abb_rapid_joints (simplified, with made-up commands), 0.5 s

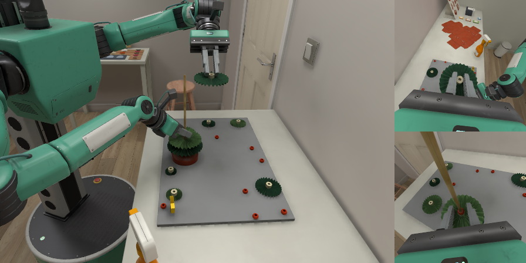R joints 78 40 -86 119 -125 47 33, 571 0 124, 44 63 -64, 82 -57 0, 31. L joints 107 33 -88 94 -72 51 -4, 657 -10 353, 31 -70 -65, -91 -41 0, 16. Torso joints 545. Base. Camera 829 -668 591, -25 80 -55, 95 32 2
T_ROB_R: MoveAbsJ [78.1,39.6,-85.6,118.9,-124.8,46.9,33.3], v10, fine, tool0;
T_ROB_R: g_MoveTo 31.2;
T_ROB_L: MoveAbsJ [106.8,32.6,-87.7,93.6,-72.0,50.5,-4.1], v10, fine, tool0;
T_ROB_L: g_MoveTo 16.1;
Set_torso [545.3];
Set_base [0.0,0.0,0.0];

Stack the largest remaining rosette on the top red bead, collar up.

T_ROB_R: MoveAbsJ [79.3,46.2,-83.9,124.6,-122.0,48.2,32.9], v100, fine, tool0;
T_ROB_L: MoveAbsJ [113.5,26.5,-90.4,94.4,-77.5,49.2,11.9], v150, fine, tool0;
T_ROB_L: g_MoveTo 15.7;
Set_base [0.1,-0.2,0.0];
